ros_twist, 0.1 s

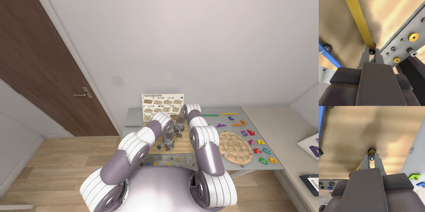R 494 -171 51, 0 0 -100, 18 -98 0, 18. L 367 -77 51, 0 0 -100, -91 -40 0, 18. Base. Camera 22 -3 955, 67 -1 -74, -2 -100 0

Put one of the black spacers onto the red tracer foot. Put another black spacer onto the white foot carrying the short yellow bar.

right_twist: {linear: {x: 0.002, y: 0.003, z: -0.016}, angular: {x: 0.01, y: 0.02, z: 0.00}}
right_gripper: {position: 0.000}
left_twist: {linear: {x: 0.005, y: 0.001, z: -0.020}, angular: {x: 0.02, y: -0.03, z: 0.00}}
left_gripper: {position: 0.000}
cmd_vel: {linear: {x: 0.000, y: 0.000}, angular: {z: 0.00}}
